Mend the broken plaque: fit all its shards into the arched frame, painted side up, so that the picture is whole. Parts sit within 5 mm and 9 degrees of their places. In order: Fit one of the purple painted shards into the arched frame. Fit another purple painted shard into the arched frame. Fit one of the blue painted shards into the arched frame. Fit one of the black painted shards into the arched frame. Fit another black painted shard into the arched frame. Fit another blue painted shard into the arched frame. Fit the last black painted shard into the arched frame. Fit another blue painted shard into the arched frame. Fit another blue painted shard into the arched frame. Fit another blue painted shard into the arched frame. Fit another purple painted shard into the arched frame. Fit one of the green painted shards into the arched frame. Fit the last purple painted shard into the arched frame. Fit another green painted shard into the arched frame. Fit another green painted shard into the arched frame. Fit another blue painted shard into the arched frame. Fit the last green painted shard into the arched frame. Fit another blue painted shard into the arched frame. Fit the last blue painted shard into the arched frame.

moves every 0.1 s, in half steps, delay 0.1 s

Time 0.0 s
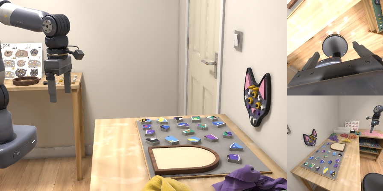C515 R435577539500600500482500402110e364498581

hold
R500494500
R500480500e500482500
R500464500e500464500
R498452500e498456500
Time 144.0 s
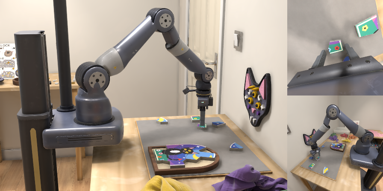C515 R572642653500600500516500599063e521520627

R498514498
R498510498
R498506498
hold
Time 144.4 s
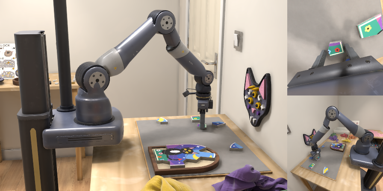C515 R572645653500600500516500599063e522522628

hold
R498498500500500500483
hold
hold
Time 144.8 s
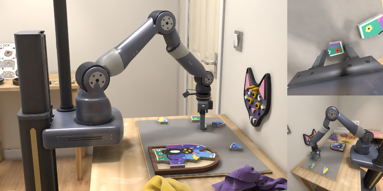C515 R572645653500600500516500599059e522523628

hold
hold
R498498498500500500495
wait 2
R499474496500502500500
R494452489500508500500
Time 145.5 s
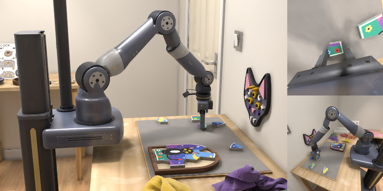C515 R572645653500600500516500599049e522523628

R479444458500532500500
R462450425500556500500
R452466401500574500500
R446484389500582500500
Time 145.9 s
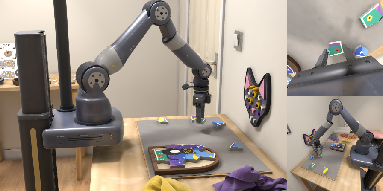C515 R567634642500600501544499590049e517513622

R442494387500586500500
R444498389500586502500
R444500387498586502500
R445500385498586502500
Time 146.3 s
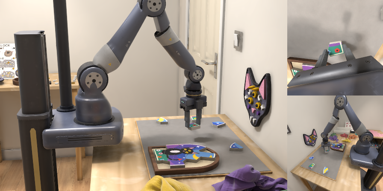C515 R555633618500600501590500544049e511504609

R446498389498584500500
R446498389500584500500
R444498389500584500500
R446498389498584500500
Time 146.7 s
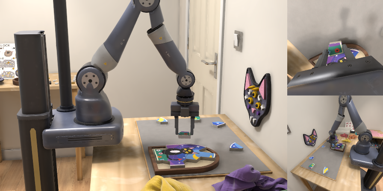C515 R544633594500600501598500482049e507499595

R446500389498586502500
R446500387500586502500
R446500387500586500500
R448500390498584500500
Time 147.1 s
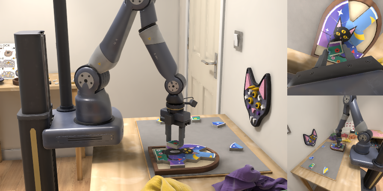C515 R532633569500600501567501426049e501497581

R452504399498576502500
R458510412500564502500
R470514436500548502500
R483516459498532500500
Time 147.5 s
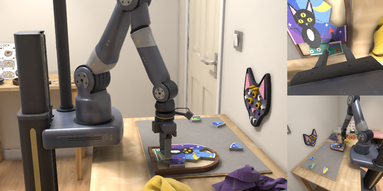C515 R522635549500600501520501402049e496497567

R493512481498514500500
hold
hold
hold
hold
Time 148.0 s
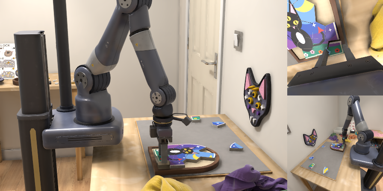C515 R521637545500600500510500401049e496499563

hold
R500500502
hold
R500500502
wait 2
R500502500
R500506500
R500510500
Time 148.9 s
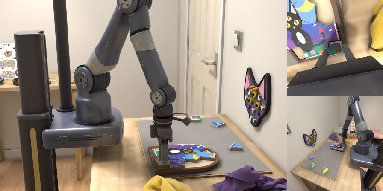C515 R521637545500600500510500401049e497499563

R500512500
R502512502
R503508507
R501506504
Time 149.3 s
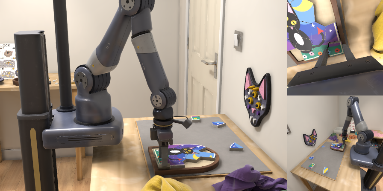C515 R521640545500600500510500401049e499501561

R500504502
hold
R500500500
hold
hold
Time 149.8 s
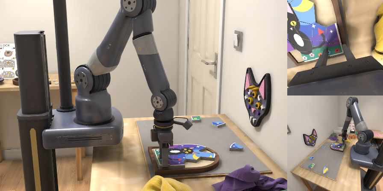C515 R521641546500600500510500401049e500502561

R498500500500500500510
R498500500500500500506
R502496502
R514484511
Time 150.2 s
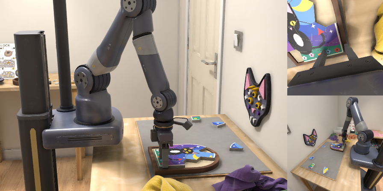C515 R521641546500600500510500401055e500502561

R531472521500502500500
R562474539500506500500
R590484554500508500518
R607492565500510500500
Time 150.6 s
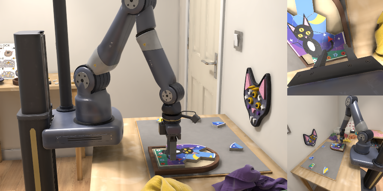C515 R531636552500600500508500400056e500500567

R610496569500510500500
R612500570500510500500
R610500569500510498500
R612500570502510498500
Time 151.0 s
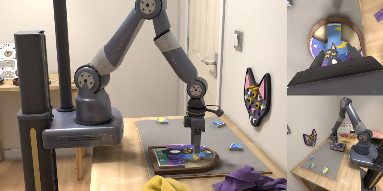C515 R555636567499600499500499400073e511504578

R610500567502510498500
R610500567500510498500
R608500567500510498500
R601508562500510500500
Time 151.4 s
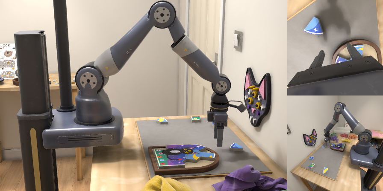C515 R579636583500600500493500400073e521513587

R586516553500508500500
R560524539500504498500
R537526522
R515516509502502498500
